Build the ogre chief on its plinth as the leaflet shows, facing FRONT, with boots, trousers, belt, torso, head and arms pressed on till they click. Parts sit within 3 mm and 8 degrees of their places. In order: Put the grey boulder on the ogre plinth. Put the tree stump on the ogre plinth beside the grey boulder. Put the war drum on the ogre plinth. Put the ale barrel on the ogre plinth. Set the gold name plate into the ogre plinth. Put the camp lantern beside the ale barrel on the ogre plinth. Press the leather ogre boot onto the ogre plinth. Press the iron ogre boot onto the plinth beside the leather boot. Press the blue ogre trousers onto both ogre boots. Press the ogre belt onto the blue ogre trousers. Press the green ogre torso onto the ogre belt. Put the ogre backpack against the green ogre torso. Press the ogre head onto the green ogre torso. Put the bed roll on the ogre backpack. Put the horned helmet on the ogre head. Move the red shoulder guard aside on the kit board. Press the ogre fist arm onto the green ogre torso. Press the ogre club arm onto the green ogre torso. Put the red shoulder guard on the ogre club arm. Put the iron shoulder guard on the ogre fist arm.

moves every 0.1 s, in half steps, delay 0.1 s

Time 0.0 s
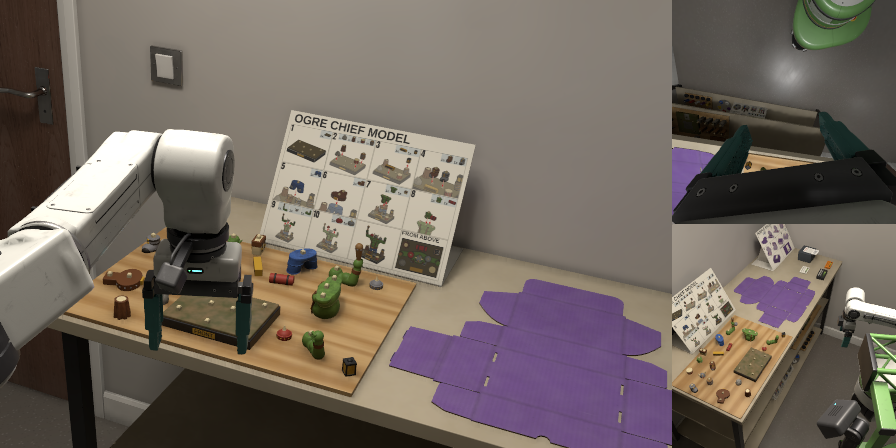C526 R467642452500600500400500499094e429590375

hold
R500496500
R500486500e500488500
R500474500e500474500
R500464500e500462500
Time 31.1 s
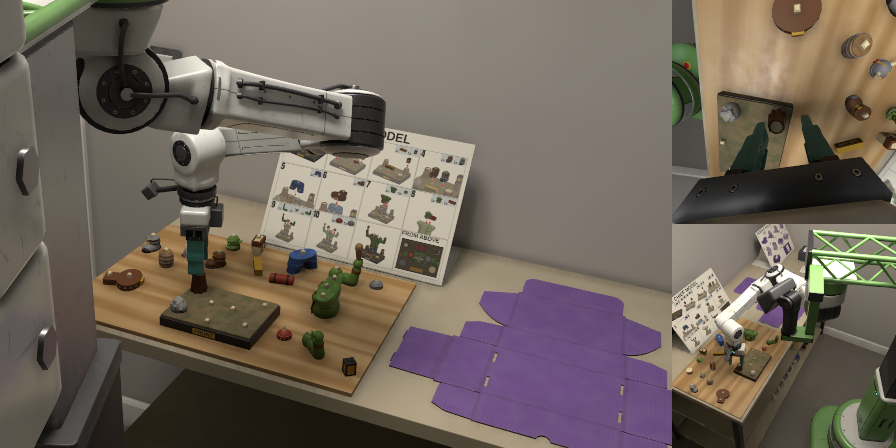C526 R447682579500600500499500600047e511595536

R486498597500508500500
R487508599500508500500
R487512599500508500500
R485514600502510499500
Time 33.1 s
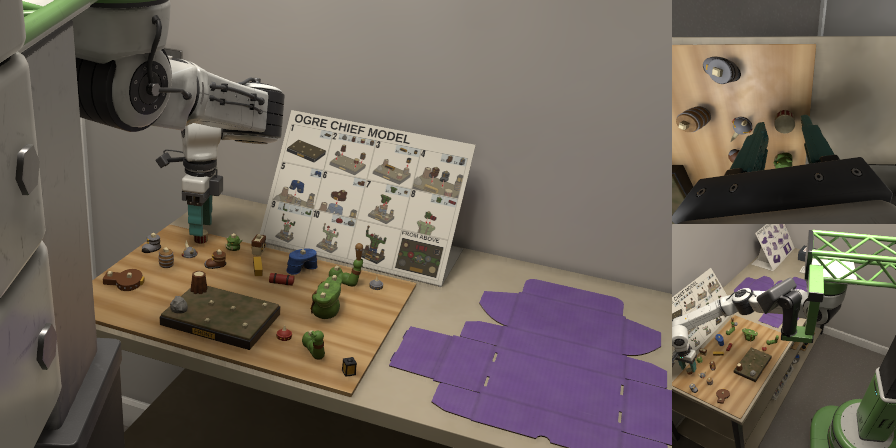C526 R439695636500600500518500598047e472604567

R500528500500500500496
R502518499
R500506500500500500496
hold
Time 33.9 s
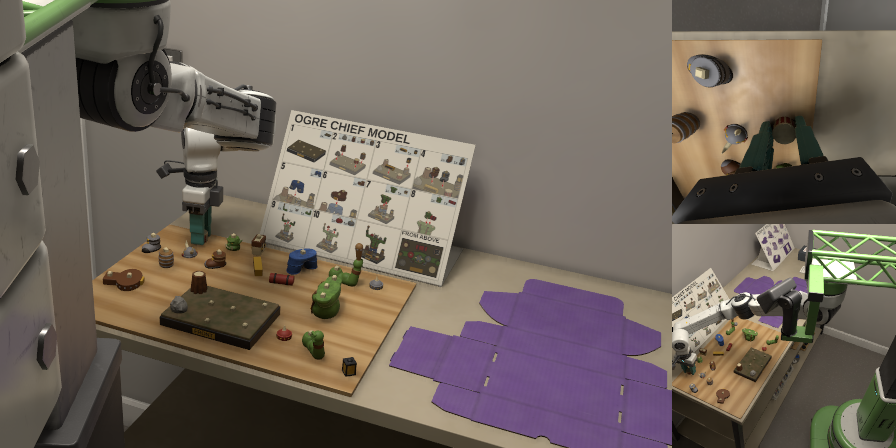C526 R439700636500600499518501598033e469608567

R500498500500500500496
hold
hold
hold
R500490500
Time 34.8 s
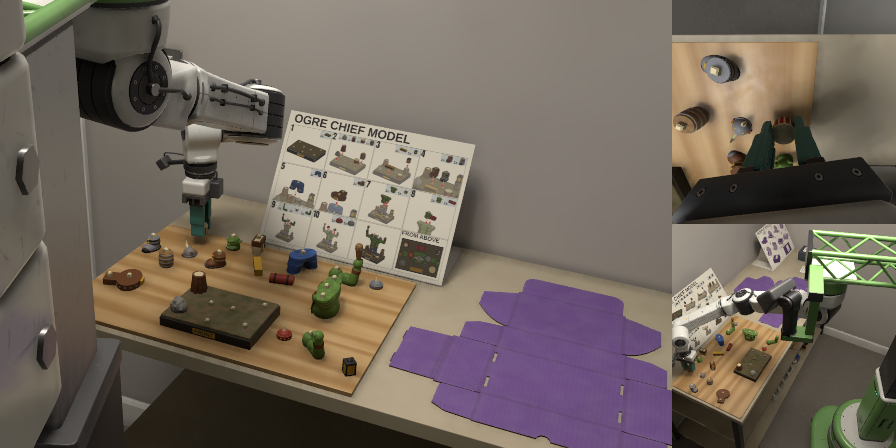C526 R439693635500600500518500598029e472605567

R519458449
R524472437498498501500e568490462
R525482433e565496457
R524490431498498501500
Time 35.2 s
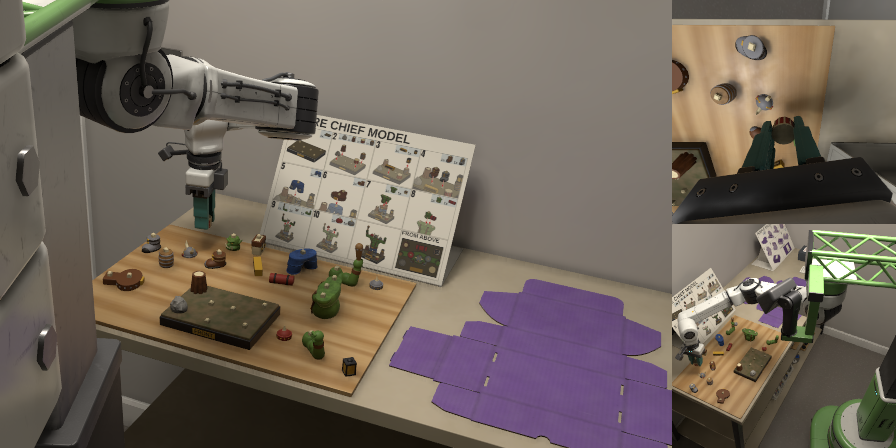C526 R443686624500600500517500599029e486600561

R526496430
R525498428
R525498428500498500500
R524498431
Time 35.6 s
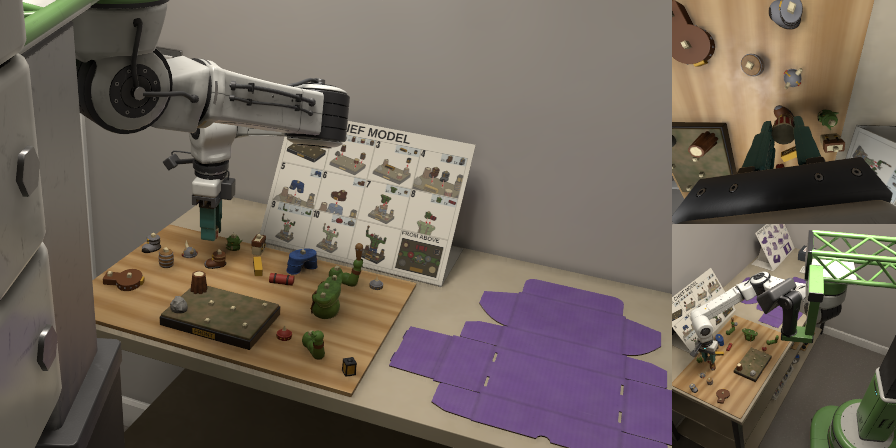C526 R448685611500600500516500599029e498599551

R524500431
R526498430498498501500
R526498430e539496447
R526498430e537498446
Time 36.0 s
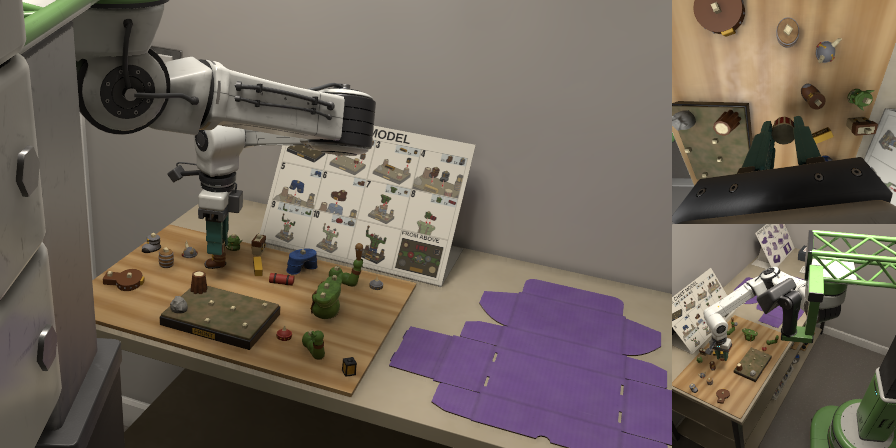C526 R454684594500600500515500599029e508597541

R524500429498498499500e535496447
R526498430
R526498430500498500500
R526498430
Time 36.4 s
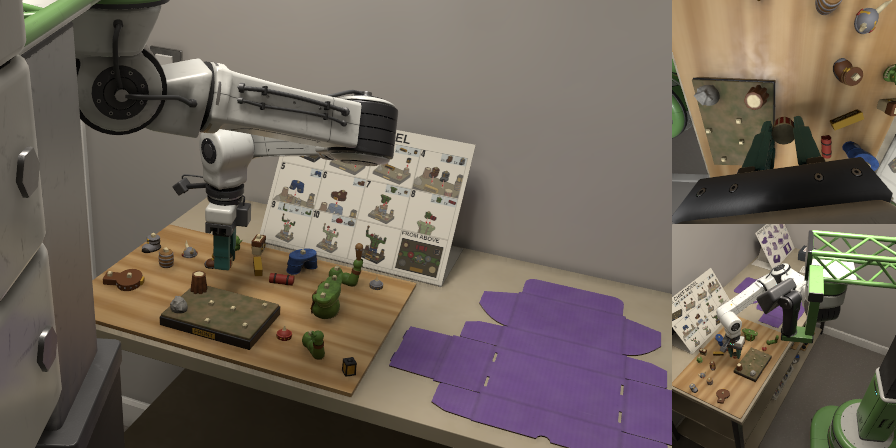C526 R460684579500600500514500599029e515596529

R524498431500498500500
R524498431
R526498430
R526498430498498501500e521488434
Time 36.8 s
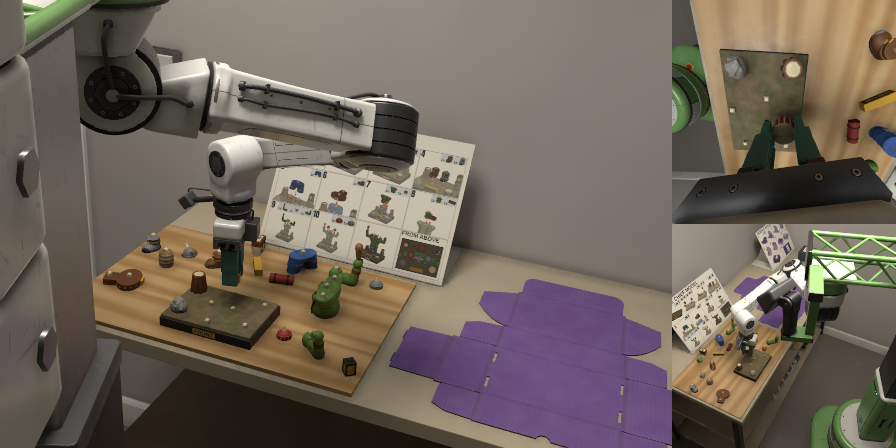C526 R465684564500600500512500599029e522593516

R524500431
R525502433500498500500
R521506436
R516518454
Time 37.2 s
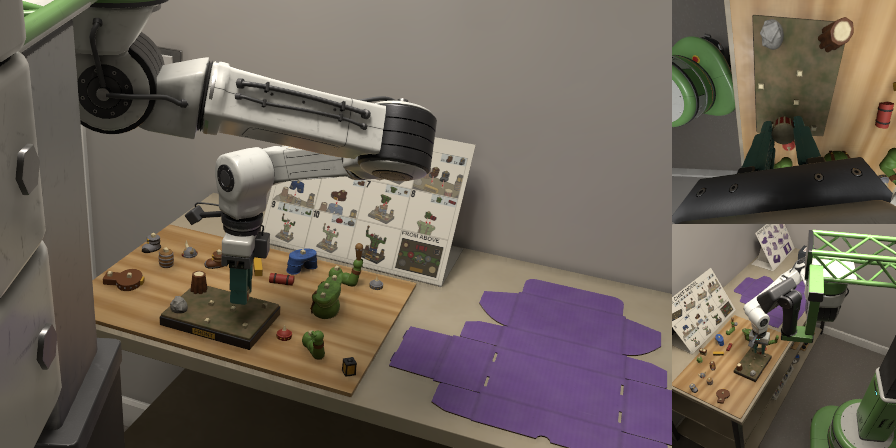C526 R469684551500600500511500599029e526590502

R509528474
R504524491
R501516496
hold
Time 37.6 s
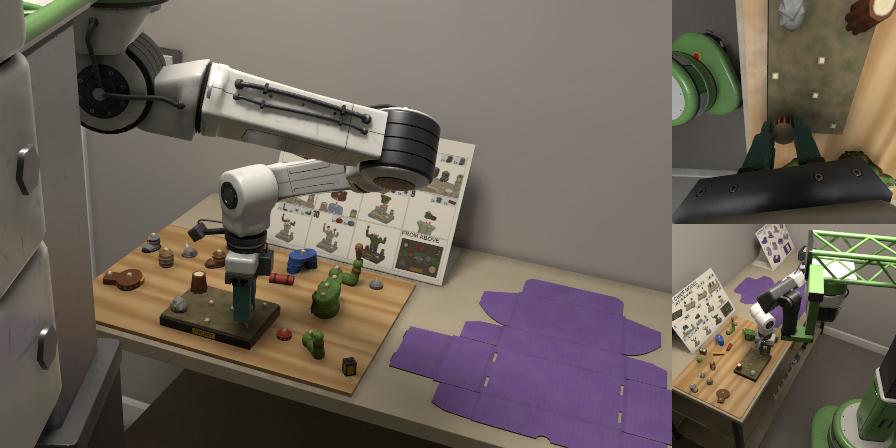C526 R472689545500600500511500599029e526591496

R500504500
hold
hold
hold
R502504501500498500500
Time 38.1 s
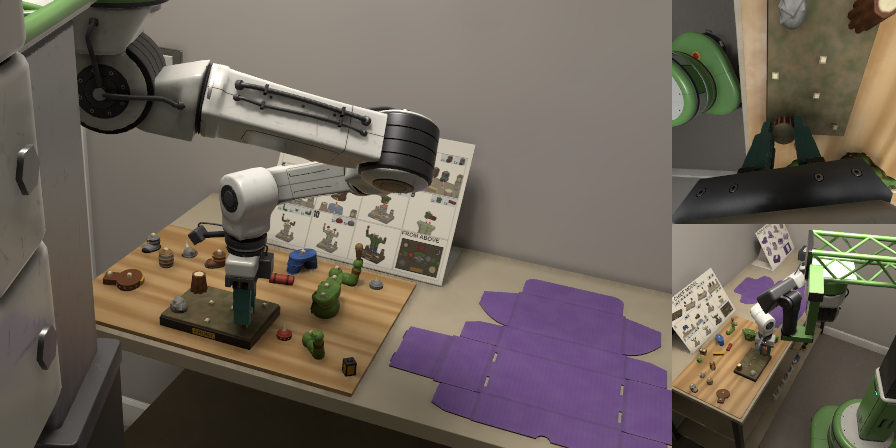C526 R472690545500600500511500599029e526591496

R502510501
R500514500
R500514500e498512499
R500512500e496514499
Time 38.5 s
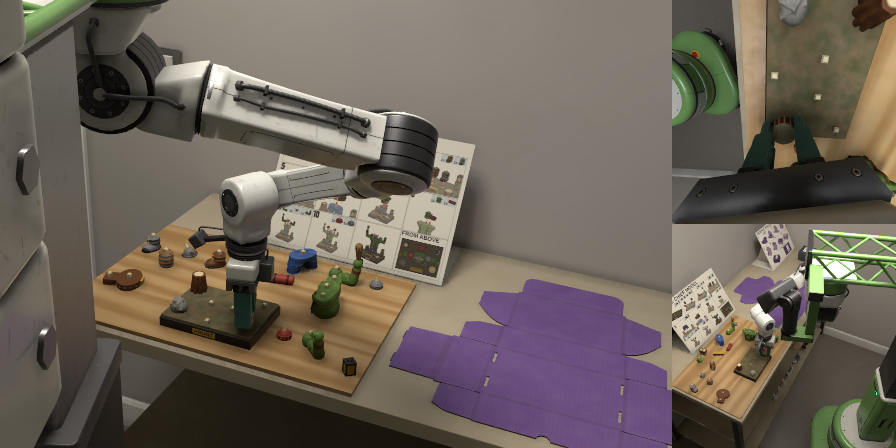C526 R472692545500600500510500599029e526592497

R500512500e498510499
Re498508499
hold
hold
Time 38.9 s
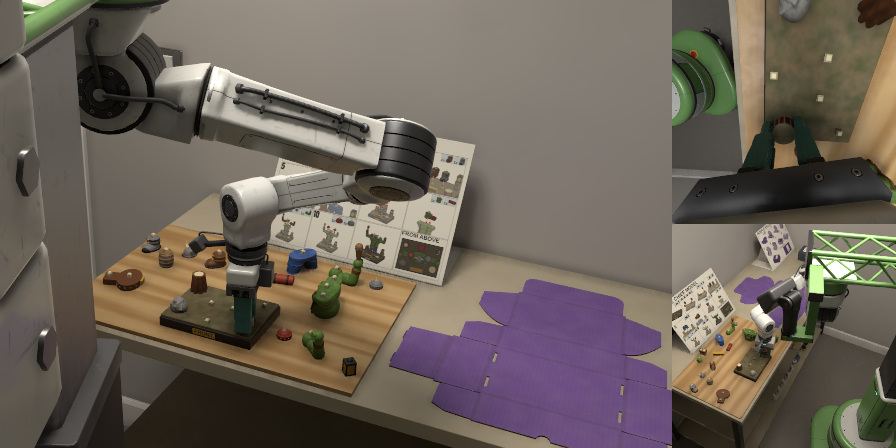C526 R472694545500600500510500599029e525594496

hold
R500500500500500500519
hold
hold
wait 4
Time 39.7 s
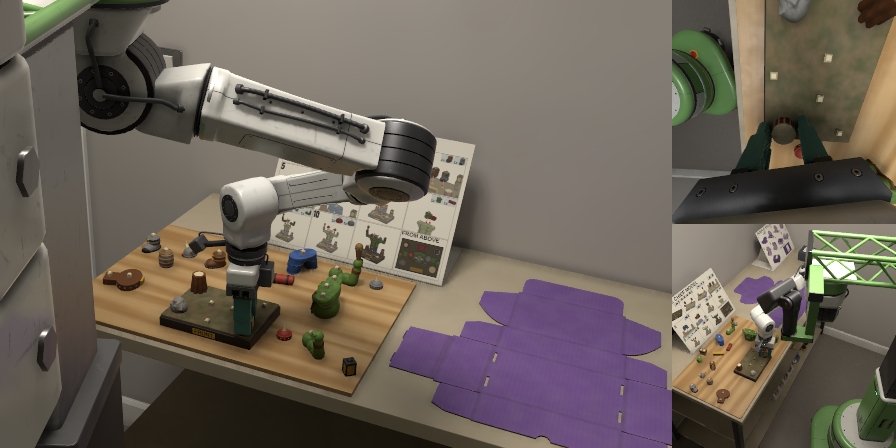C526 R472694545500600500510500599043e525595496

hold
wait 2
R498486501
R495468505
R482454524
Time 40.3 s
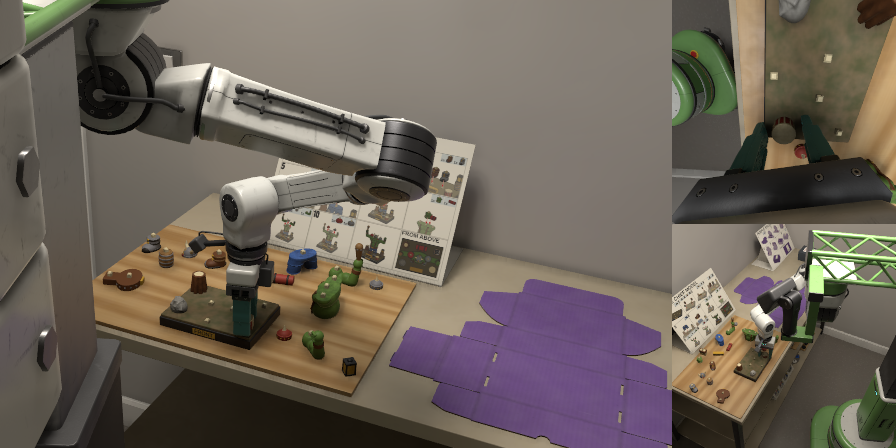C526 R472693545500600500510500599048e525594496

R465450545
R450460566500502500500
R441476579
R437486584e465528595
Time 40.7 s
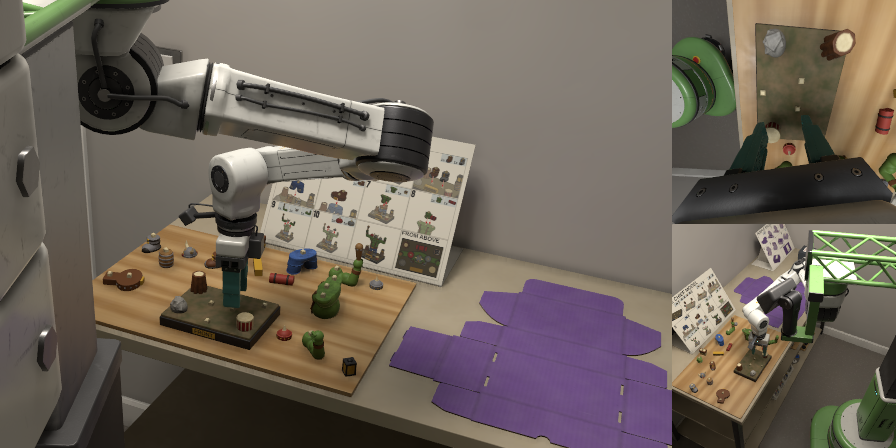C526 R466684554500600500511500599048e524591507

R437490584500502500500
R436492583
R436492583
R437490584
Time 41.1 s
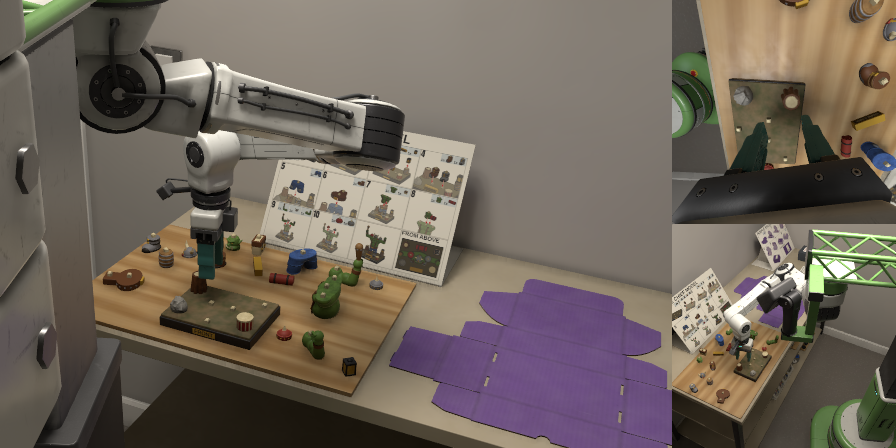C526 R452681572500600499512501599048e516596527

R437490584502502499500
R436490583e438512576
R436490583500502500500
R438496582
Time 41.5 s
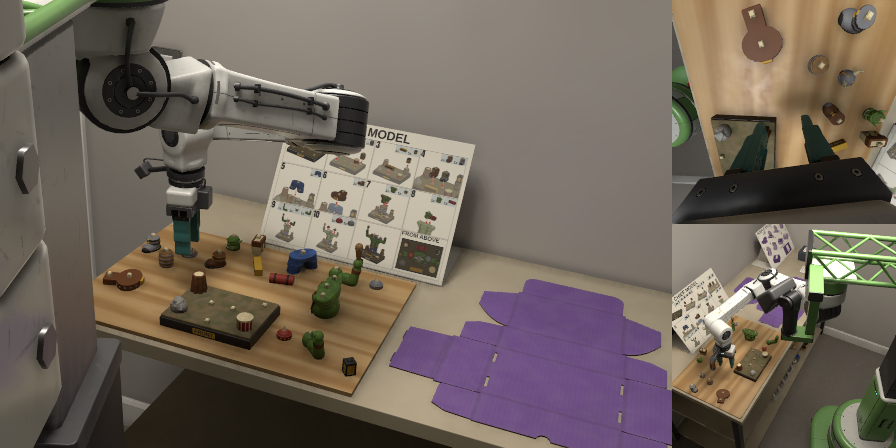C526 R438679590500600500513500599048e504598545

R443508577
R459526553
R479540529
R493540510
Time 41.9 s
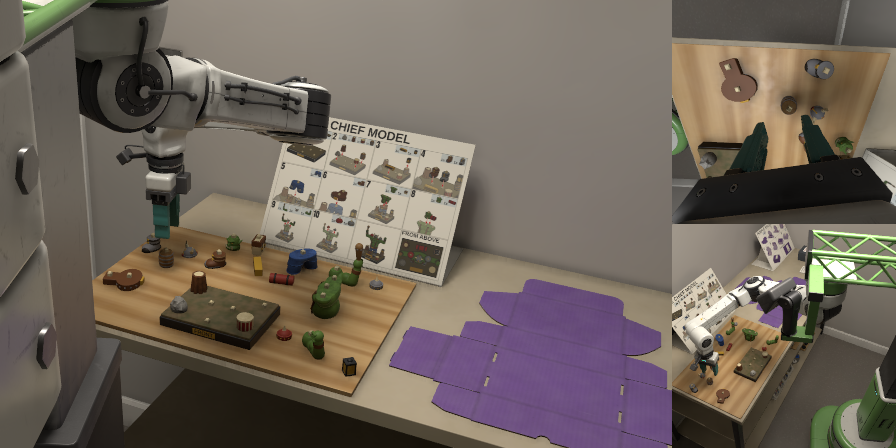C526 R427680604500600499513501599048e490601558

R499528502
R502512499
R502502499502502499500
R500500500
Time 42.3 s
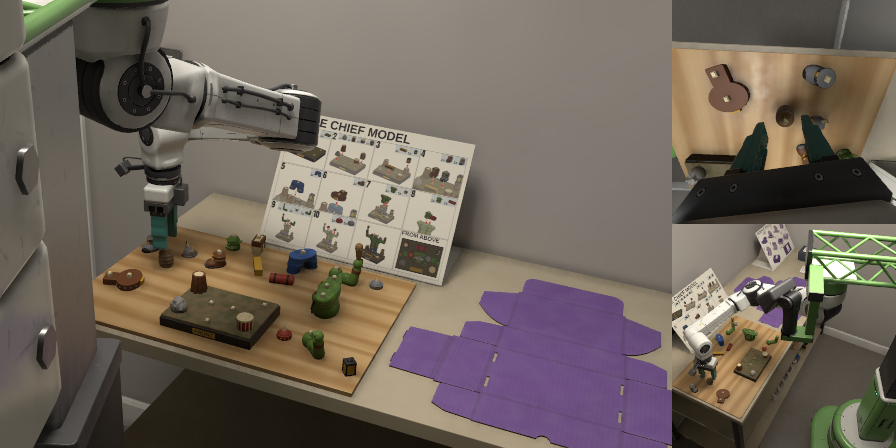C526 R426687607500600499513501599048e487604558

hold
R500502500500500500496
R502512499
R502524501501502502500
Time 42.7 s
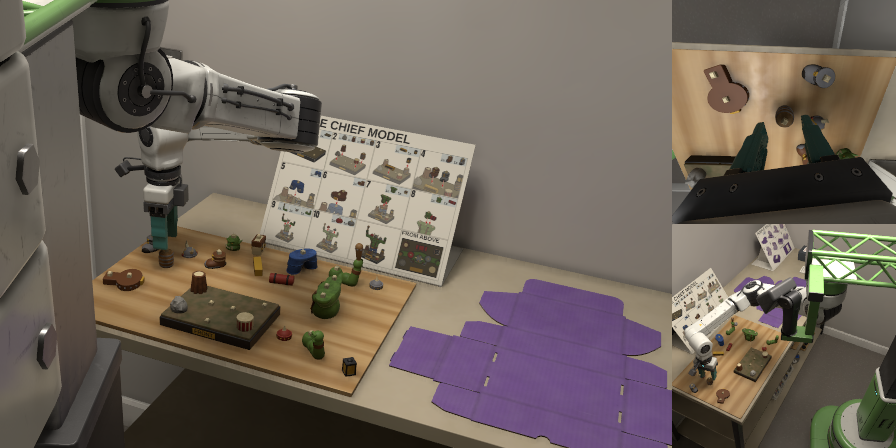C526 R426688607501600500514500599048e487604558

R502540501
R502548499500500500496
R500540500
R500526500500500500496
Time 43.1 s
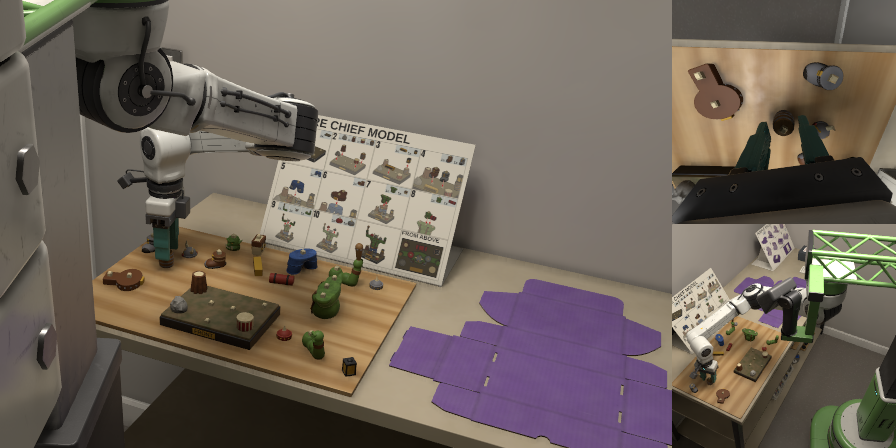C526 R426694607500600500515500599040e486608557

R500512500
R499504498500500500496
hold
R500498500500500500496
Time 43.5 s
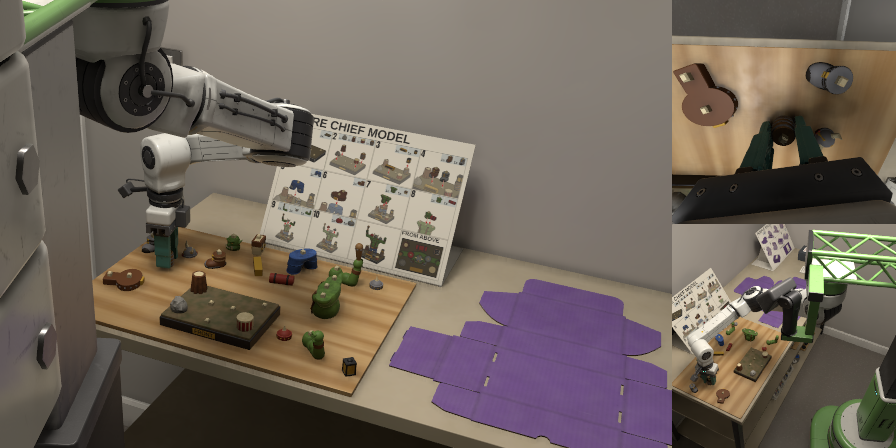C526 R426699607500600500515500599032e485610557

hold
R500500500500500500496
hold
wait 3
R500488500
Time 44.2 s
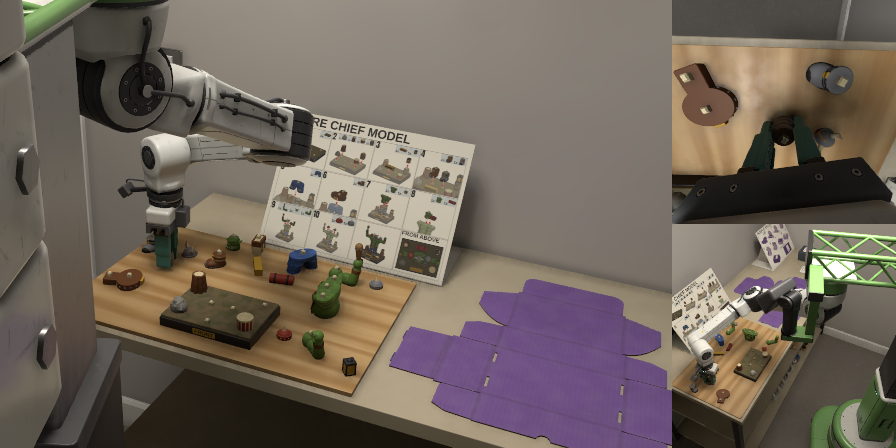C526 R426699607500600500515500599029e484610557

R501476498e509496495
R510462493500506500500e523488492
R518454484500512500500
R532454474500520500500
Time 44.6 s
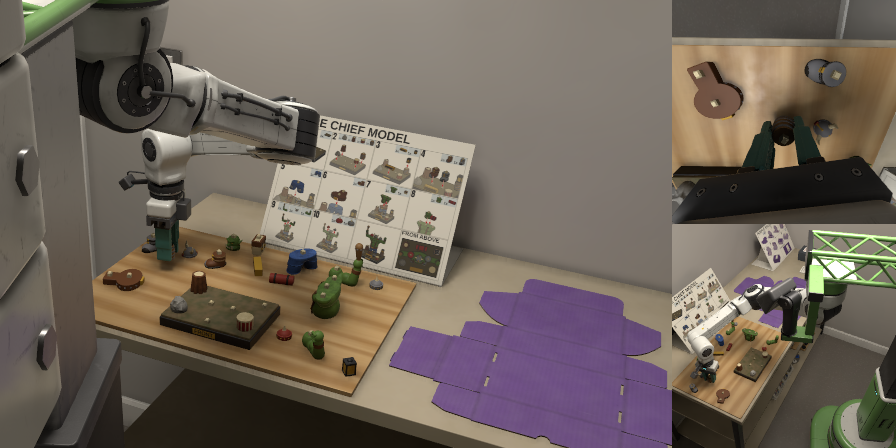C526 R428693606500600500518500598029e487608556

R540464466500524500500
R547476460500526500500
R549482459498526501500
R549486459498526501500
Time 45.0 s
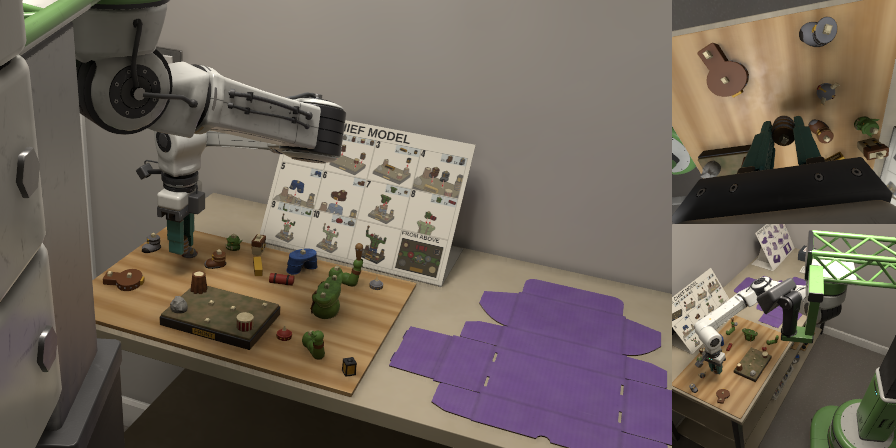C526 R435687600500600500532500595029e497604550

R549488459500526500500
R550488457500526500500
R550486457500526500500e540498443
R549486459498526499500e536498444
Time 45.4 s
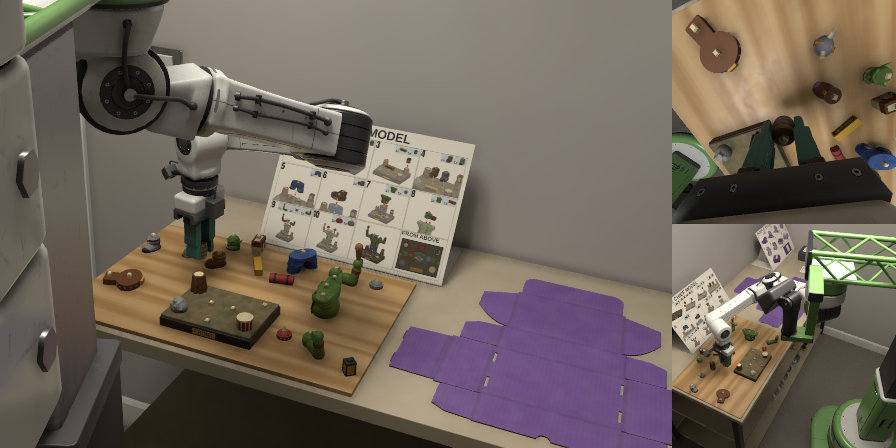C526 R447684589500600500552500585029e507603539

R549486459498526499500
R551486459500526500500
R550488457500526500500
R548488457500526500500
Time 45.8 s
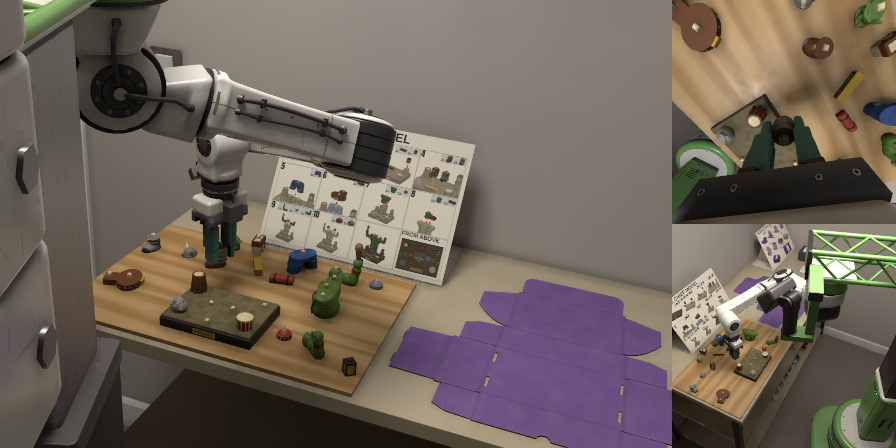C526 R458681581500600500568500573029e514602526

R549486459500526500500
R549486459498526501500
R551490459498526501500
R551496459500526500500
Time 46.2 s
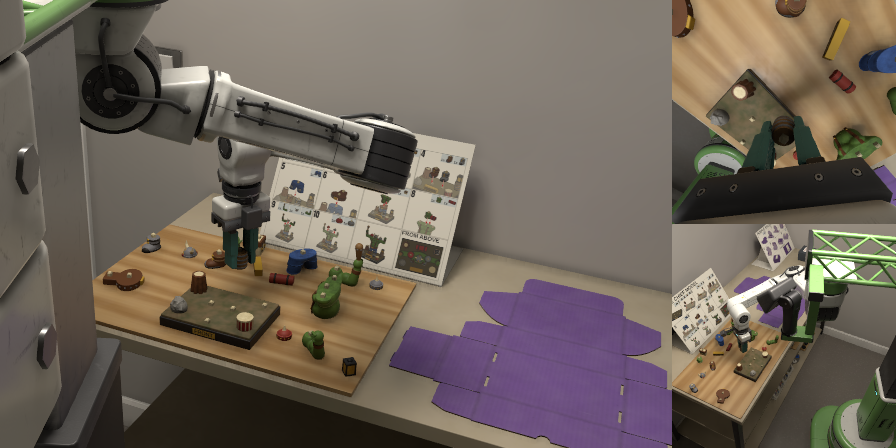C526 R468678572499600500581501559029e520600513

R549502459499524498500e514502434
R542518463499522498500e506512442
R534536472500520500500
R518542484500512500500
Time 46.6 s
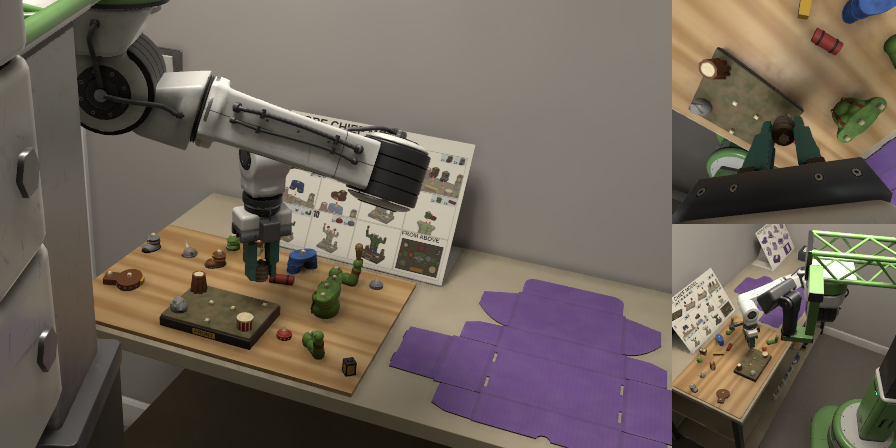C526 R478681563500600500590500544029e523600499

R507542494
R499528498
R499516498500500500500
R500506500
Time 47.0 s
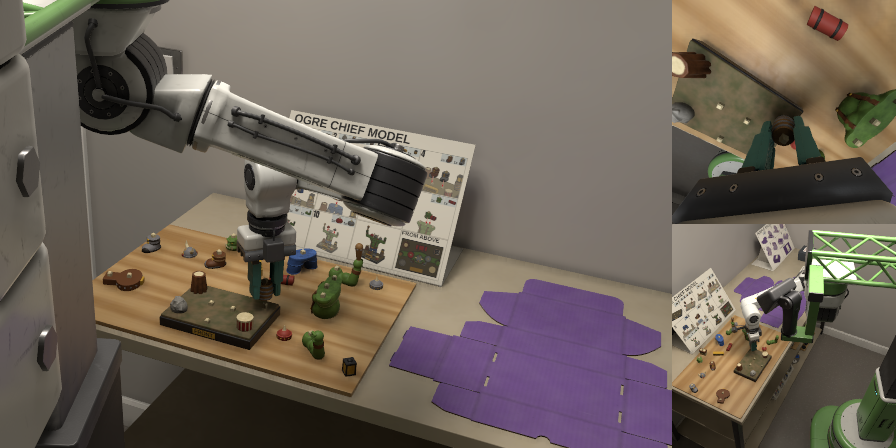C526 R479688562500600500591500541029e522604496

R500504500
hold
R500500500
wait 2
R500504500
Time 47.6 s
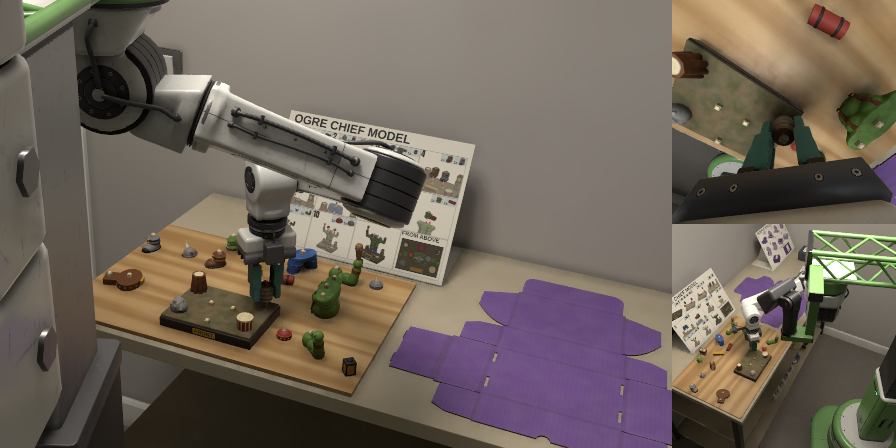C526 R479689562500600500591500541029e522604496

R500508500
R500512500
R500514500
R500514500
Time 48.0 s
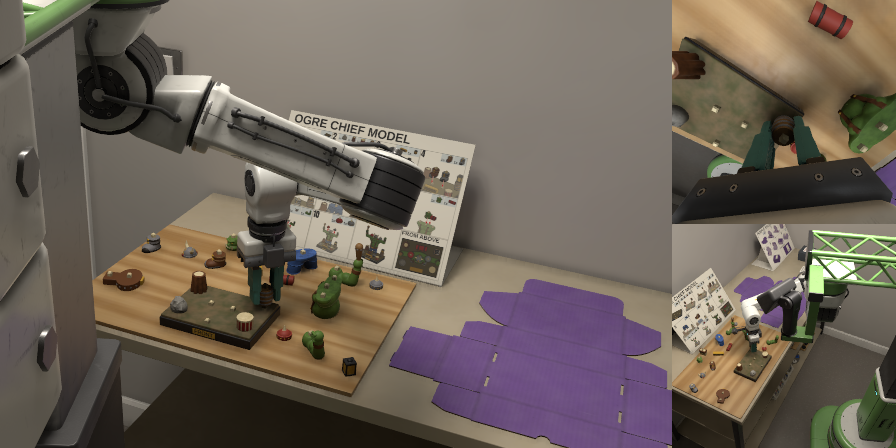C526 R479691562500600500591500541029e522605496

R500512500
hold
R500502500
hold
hold
R500502500500500500514
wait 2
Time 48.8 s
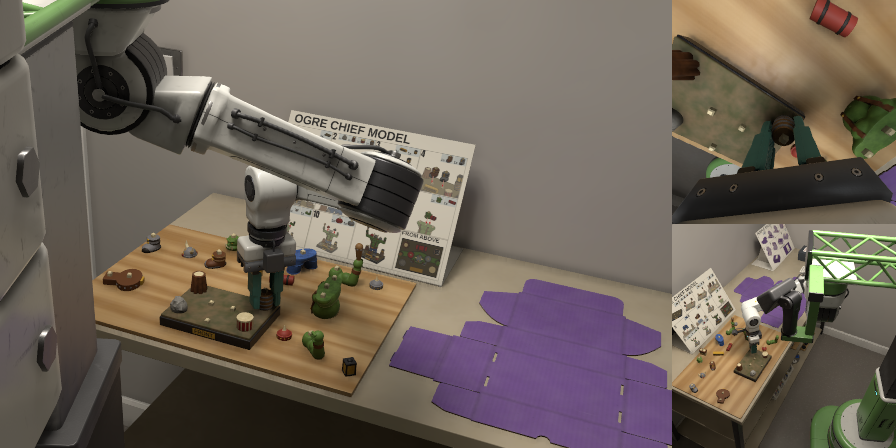C526 R479693562500600500591500541029e521606496

hold
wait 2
R500498500
hold
hold
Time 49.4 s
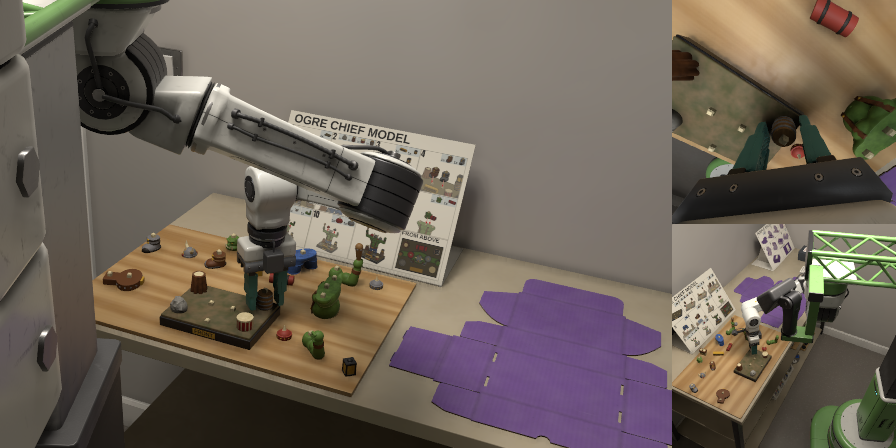C526 R479693562500600500591500541043e521606496

hold
R500484500
R499466504500502500500
R494448524500506500500
R491440550500510500500e499484542
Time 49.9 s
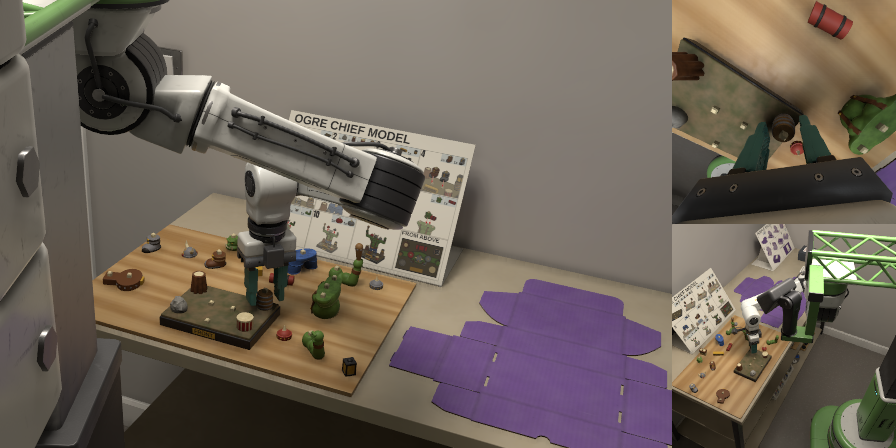C526 R479691562500600500591500540043e522605497

R487460580500514500500e488500568
R483488601500516500500
R481508607500518500500
R482516607500518500500
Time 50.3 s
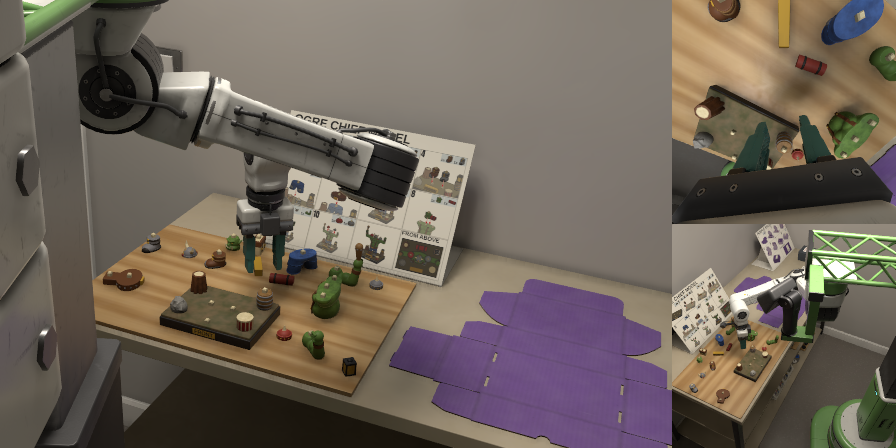C526 R477682578500600500595500531043e520604510

R484522606500518500500
R485524600502516499500
R487530579502512499500
R492536552502510499500
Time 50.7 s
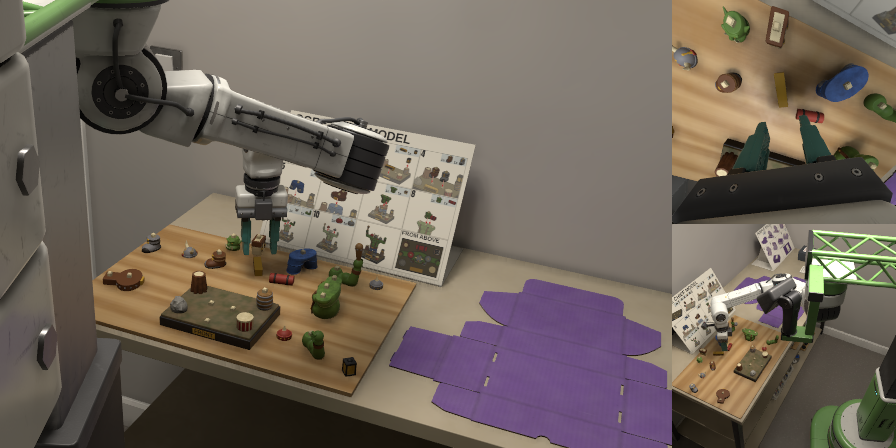C526 R473686601499600499598501519043e511607530

R497534528
R500526508
R502514499
hold
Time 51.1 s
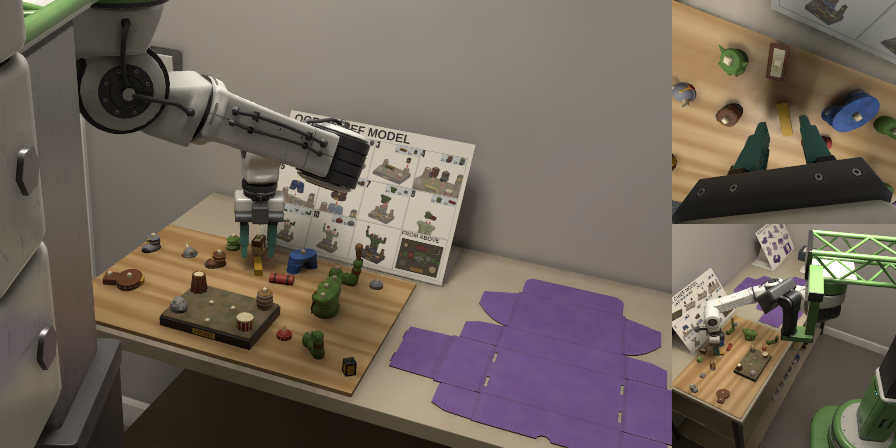C526 R472692608500600499599501514043e505610536

hold
hold
R500506500499500498496
R501514502
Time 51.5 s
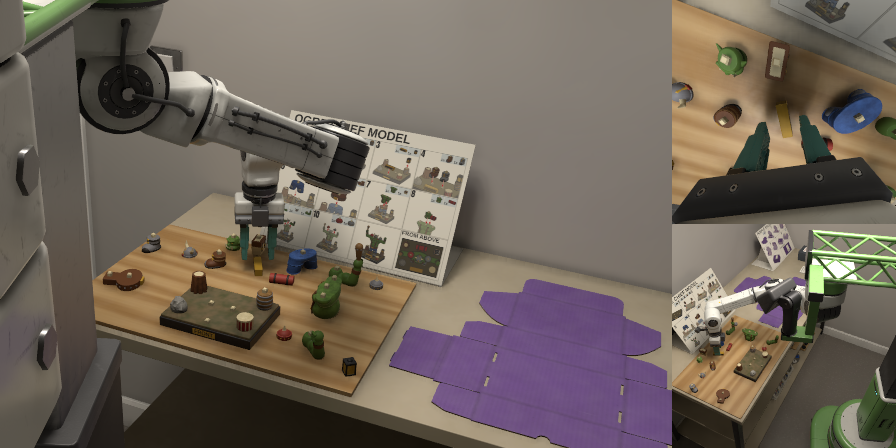C526 R472694608500600500599500514043e505610536

R501524502
R502528499
R500524500500500500496
R500516500e495514495
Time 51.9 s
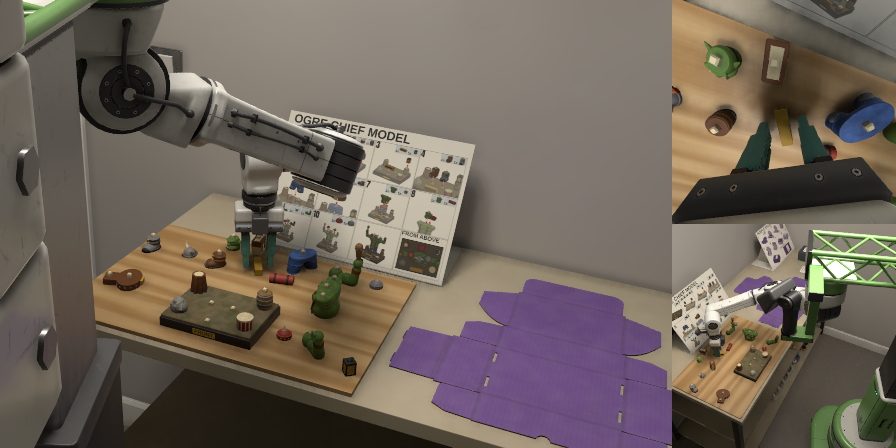C526 R472699608500600499599500514036e503612537

R502508499502500499496
hold
hold
hold
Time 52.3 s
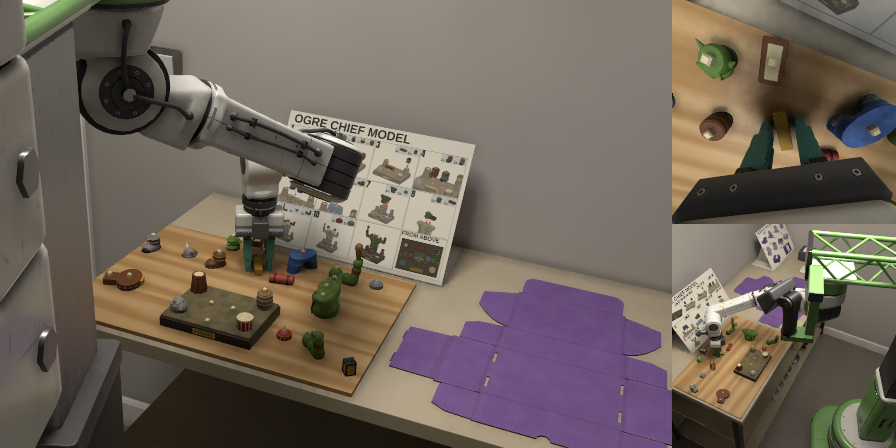C526 R473700608501600500599499514032e503614536

R498498501500500500496
hold
R500498500500500500496
hold
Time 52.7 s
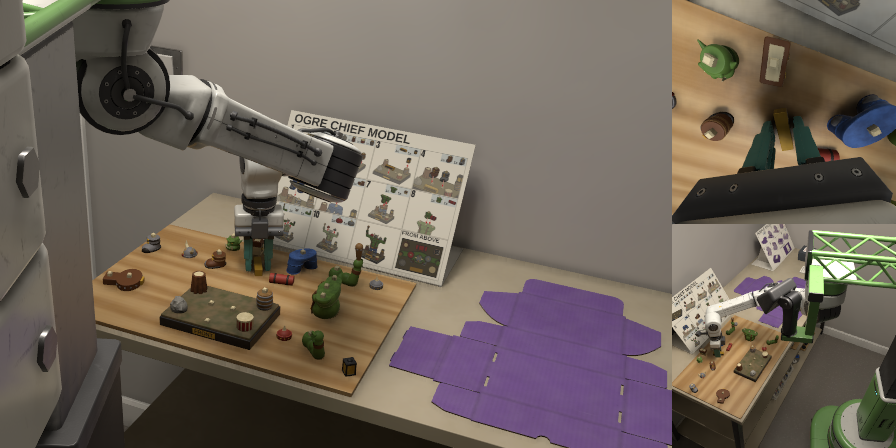C526 R472700608501600500599499514025e503614536

R499500498500500500496
hold
R500500500500500500496
hold
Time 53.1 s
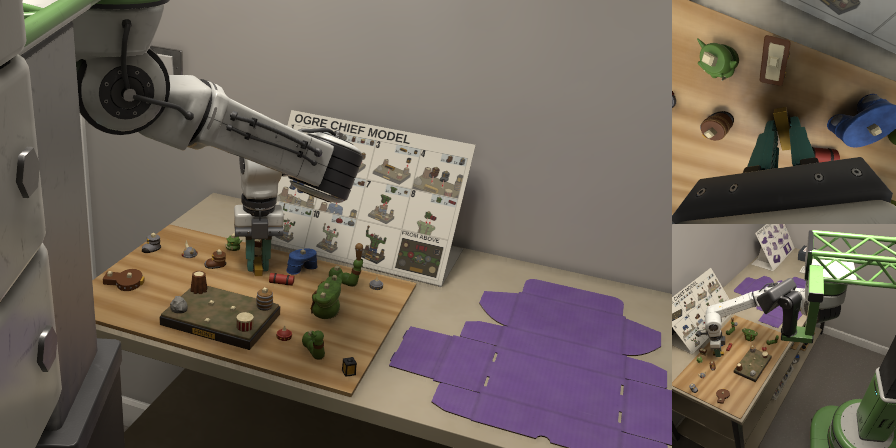C526 R472700608501600500599499514017e503614536

R500498500500500500496
hold
hold
hold
R500500500
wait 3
R499488498
